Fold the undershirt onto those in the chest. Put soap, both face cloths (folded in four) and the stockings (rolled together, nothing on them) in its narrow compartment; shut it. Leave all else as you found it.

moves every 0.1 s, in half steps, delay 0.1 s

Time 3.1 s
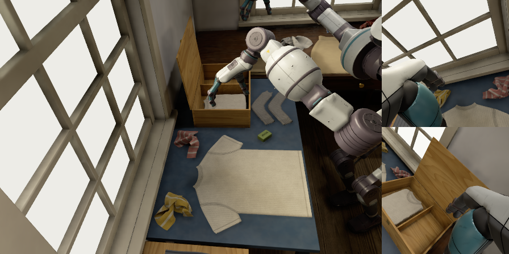C542 R570682661499600500404499474119t521486652i530630654m506630655e668707703 L518693500500600500597500526119t522514652i530370654m506370654e612682424

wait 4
R500502498
hold
R499504496
R499504496498498500500
R499506494e498508500
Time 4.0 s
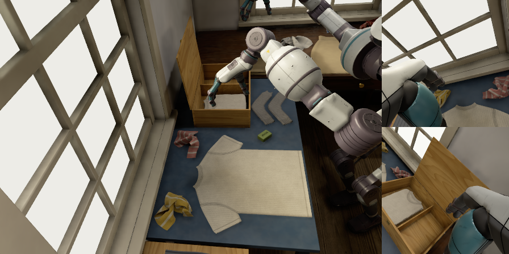C542 R569683660499600500404499474119t521486652i530630654m506630655e668707703 L518693500500600500597500526119t522514652i530370654m506370654e612682424

R499506496e494508499
R499506494500498500500
R500506492
R500508492498498500500
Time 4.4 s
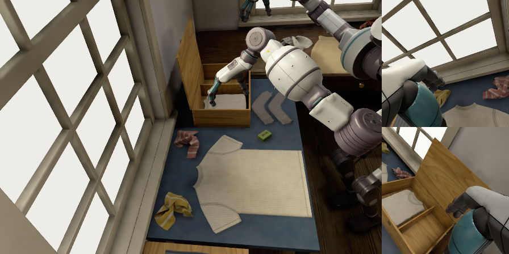C542 R569684659499600499404499472119t521486652i530630654m506630655e667708703 L518693500500600500597500526119t522514652i530370654m506370654e612682424

R498508492498498500500e496510501
R498508492498498498500e494512499
R498510490498498498500e492508500
R497510488498496500500e498506500
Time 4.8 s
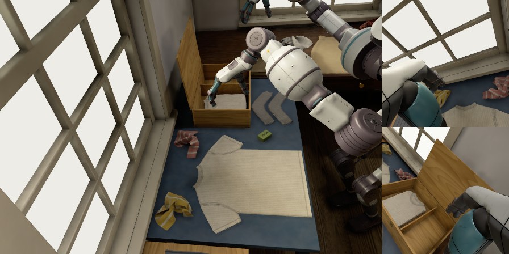C542 R569686657499600498404498471119t521486652i530630654m506630655e667710703 L518693500500600500597500526119t522514652i530370654m506370654e612682424

R499510488498496500500e498508500
R499510488498496500500e496510501
R499512486e494512499 Le498502500
R497512484498496500500e496512499
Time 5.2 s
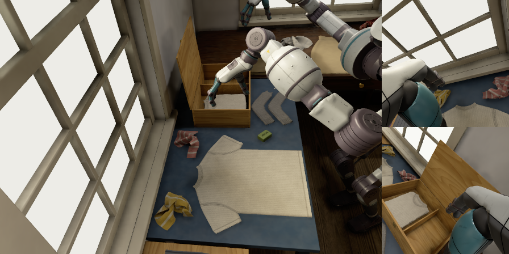C542 R569687655499600497405498469119t521486652i530630654m506630655e666712703 L518693500500600500597500526119t522514652i530370654m506370654e612682424

R498512482498496500500e495512497
R498514482498496498500e496512499
R498510480496496501500e493510497
R498512480496494501500e491512496
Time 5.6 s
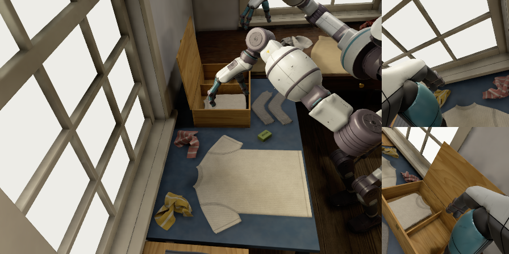C542 R568690652499600496406498466119t521486652i530630654m506630655e665714703 L518693500500600500597500526119t522514652i530370654m506370654e612683424

R498512480496494501500e496514499
R497514478498494498500e489510496
R499516476498494498500e491514498
R498512474498494500500e491514498
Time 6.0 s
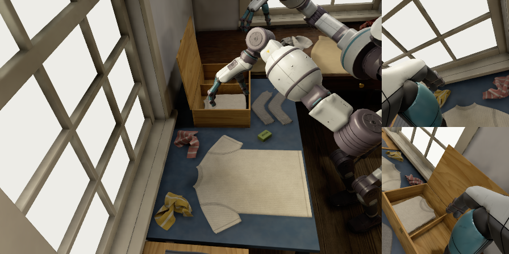C542 R568693648499600494407497463119t521486652i530630654m506630655e664716702 L518693500500600500597500526119t522514652i530370654m506370654e612683424

R498514474496494501500e493512497
R498512472496494501500e489514496
R498512472496494501500e489512496
R498512472498494500500e491512498
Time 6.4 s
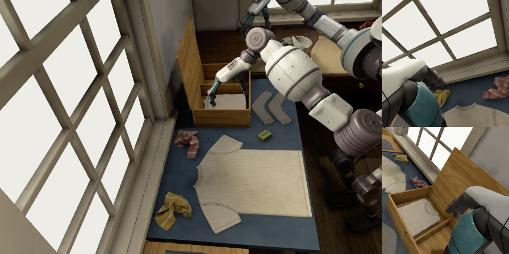C542 R567695641499600492409496458119t521486652i530630654m506630655e661719702 L518693500500600500597500526119t522514652i530370654m506370654e612683424

R497514470498492498500e487512497
R499512467496492499500e485514495
R500512465496492501500e487510495
R500510465496492501500e489512496
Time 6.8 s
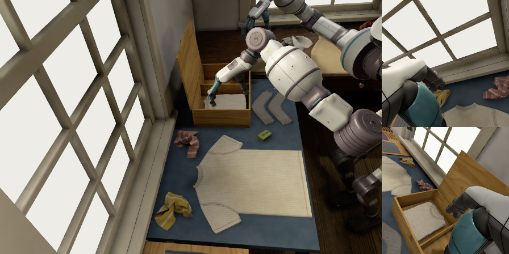C542 R567698635500599490411495454119t521486652i530630654m506630655e658722701 L518693500500600500597500526119t522514652i530370654m506370654e612682424

R500512465498492500500e485512495
R500510465498492500500e485510495
R500510463498492500500e485508495
R502510461496490501500e482510494
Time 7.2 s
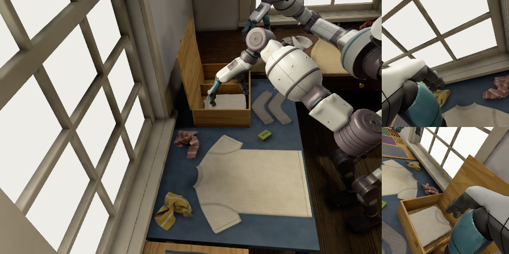C542 R567700628500599488414494449119t521486652i530630654m506630655e655723700 L518693500500600500597500526119t522514652i530370654m506370654e612682424

R503510460496490501500e480510492
R503508460496490501500e480508492
R503508460498490500500e482506494
R503508460498490500500e482506494
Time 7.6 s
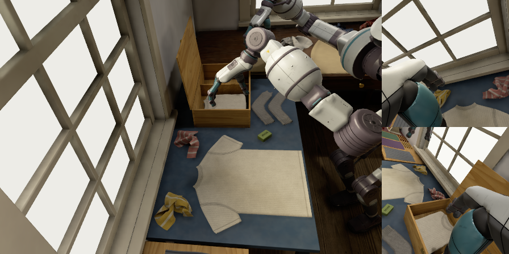C542 R567701621500599487417493444119t521486652i530630654m506630655e652725699 L518693500500600500597500526119t522514652i530370654m506370654e612683424

R505508460498490500500e482506494
R507508459498492500500e482506494
R507506457498492500500e482504494
R507504457498490500500e480506494
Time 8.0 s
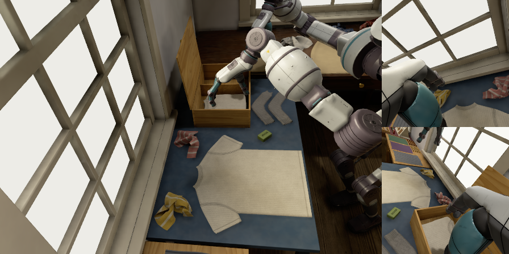C542 R568703612501599486422492438119t521486652i530630654m506630655e648725697 L518693500500600500597500526119t522514652i530370654m506370654e612683424

R507506459498490500500e480504492
R510508461498490500500e480508492
R510504461498490500500e482504494
R512506461498490500500e479500490
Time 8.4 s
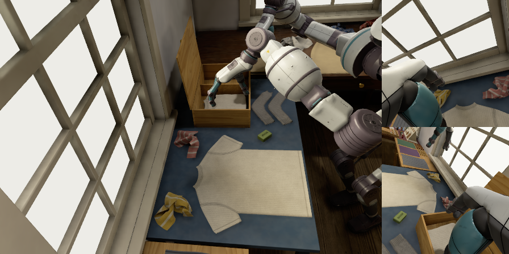C542 R570704604501599486426491434119t521486652i530630654m506630655e645725696 L518693500500600500597500526119t522514652i530370654m506370654e612682424

R512504461500492502500e479496490
R512504461500492502500e480500492
R512504462500492500500e477500491
R512504462498490500500e479500490
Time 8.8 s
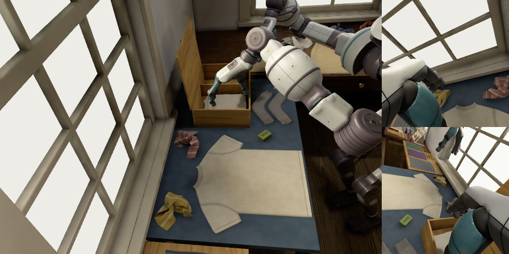C542 R572705596501599486430491429119t521486652i530630654m506630655e641725695 L518693500500600500597500526119t522514652i530370654m506370654e612682424

R513502464500490500500e480500492
R513504464500492502500e482500494
R515504466500492502500e482498492
R515504466500492500500e482496492
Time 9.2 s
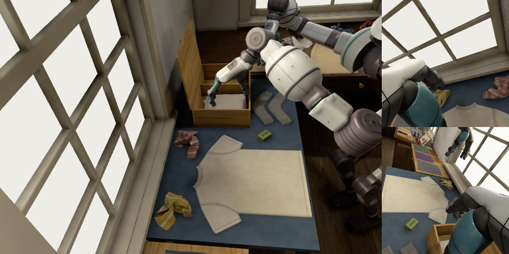C542 R574706589502599487435491425119t521486652i530630654m506630655e637724693 L518693500500600500597500526119t522514652i530370654m506370654e612683424

R515502468500492500500e479498490
R513502468500492500500e479496490
R516504470502492502500e482492492
R516504470502494502500e487486495
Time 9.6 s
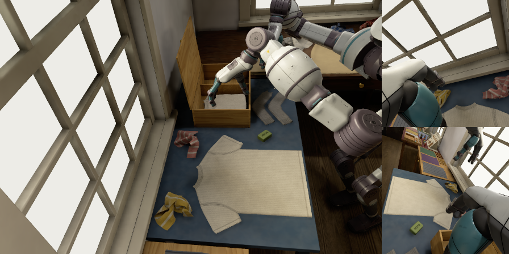C542 R577707583502599488439491421119t521486652i530630654m506630655e633723692 L518693500500600500597500526119t522514652i530370654m506370654e612683424

R516504472502494502500e487490495
R517502474500494500500e489490494
R517504474500492500500e489490494
R515504474502492502500e487490495
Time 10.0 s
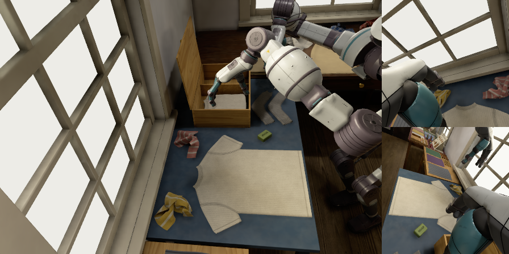C542 R581708577502599490443492418119t521486652i530630654m506630655e630721690 L518693500500600500597500526119t522514652i530370654m506370654e612683424

R515504476502494502500e489484494
R516502478502494502500e489486494
R516504480502494500500e491486496
R514504480502494500500e491486496
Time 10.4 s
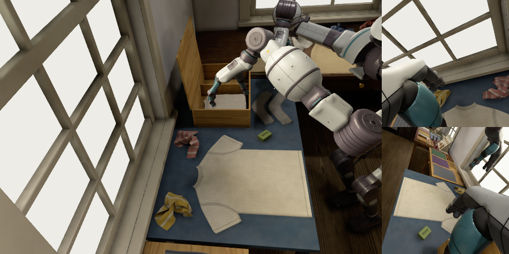C542 R584709572501600492447494416119t521486652i530630654m506630655e627718689 L518693500500600500597500526119t522514652i530370654m506370654e612683424

R515504482502496500500e493486497
R515504482502496502500e493484495
R515504484502496502500e493490497
R513504485502496502500e493490497
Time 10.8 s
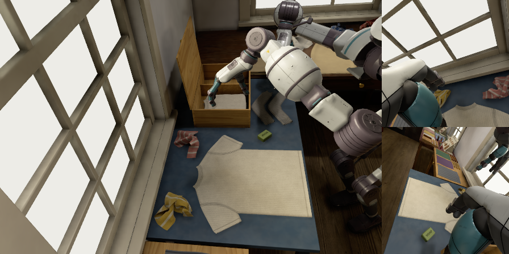C542 R587710568501600494450495414119t521486652i530630654m506630655e625715688 L518693500500600500597500526119t522514652i530370654m506370654e612682424

R513504487502496500500e496488499
R512502487502496500500e496488501
R512504489502496500500e495488497
R510504490502496502500e495488497
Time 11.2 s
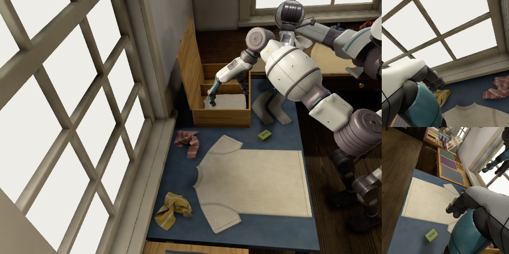C542 R589710566501600495452497412119t521486652i530630654m506630655e624713688 L518693500500600500597500526119t522514652i530370654m506370654e612683424

R510504490502496502500e498488500
R510504492e497490497
R510504492502498500500e496494499
R509502494502498500500e498492500
